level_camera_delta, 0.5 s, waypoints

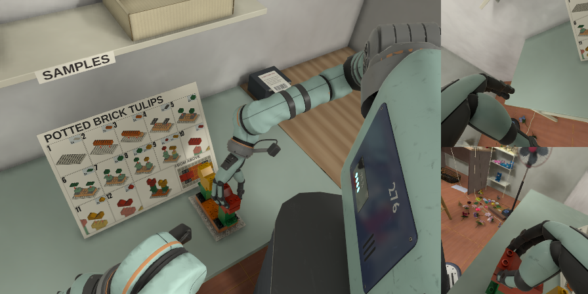R 58 716 460, 22 91 -36, -86 1 -50, 26, tips 12 19 104, 20 57 105, 5 58 105. L -138 518 154, 0 100 0, 99 0 -16, 81, tips 13 10 103, 18 -89 104, 3 -90 105. Base. Camera 1630, 3 75 66, 100 -4 0

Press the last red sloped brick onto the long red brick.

R500498500501499501485t504527491i498486496m499487495 L500500500500500500500 B500500500
